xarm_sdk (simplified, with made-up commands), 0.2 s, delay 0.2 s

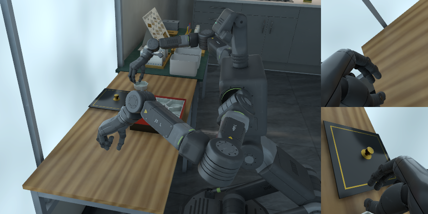R 592 -369 77, 6 7 -100, 68 73 9, 22, tips 15 28 124, 23 66 126, 6 66 126, -10 40 66, -21 39 59. L 466 373 166, 0 0 -100, -100 0 0, 23, tips 16 -28 125, 24 -66 125, 6 -66 125, -10 -41 66, -21 -39 59. Base. Camera 146 1173 797, 17 -86 -49, -98 -21 2
right.set_servo_cartesian([591.6, -368.7, 77.3, 174.6, -0.1, 137.1])
right.set_gripper_position(198)
right.move_thumb(14.7, 28.3, 124.4)
right.move_index(23.3, 65.5, 125.9)
right.move_middle(6.0, 65.8, 125.7)
right.move_ring(-9.8, 40.4, 66.1)
right.move_little(-21.1, 39.5, 59.4)
left.set_servo_cartesian([466.1, 372.6, 165.8, -179.9, -0.2, -90.1])
left.set_gripper_position(203)
left.move_thumb(15.6, -27.7, 124.6)
left.move_index(23.8, -65.8, 125.4)
left.move_middle(6.3, -65.5, 125.5)
left.move_ring(-9.7, -40.7, 66.2)
left.move_little(-20.9, -39.4, 59.2)
base.move(0.0, 0.0, 0.0)

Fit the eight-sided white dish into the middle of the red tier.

right.set_servo_cartesian([614.8, -411.4, 55.6, 176.9, 0.0, 136.8])
right.set_gripper_position(195)
right.move_thumb(14.8, 28.7, 124.4)
right.move_index(23.2, 64.7, 125.9)
right.move_middle(6.0, 65.9, 125.6)
right.move_ring(-9.8, 40.4, 65.7)
right.move_little(-20.8, 39.5, 59.5)
left.set_servo_cartesian([466.0, 372.5, 166.0, -179.9, -0.1, -90.2])
left.set_gripper_position(201)
left.move_thumb(15.5, -27.8, 124.6)
left.move_index(23.8, -65.6, 125.3)
left.move_middle(6.1, -65.0, 125.4)
left.move_ring(-9.8, -40.9, 65.8)
left.move_little(-21.4, -39.4, 58.5)
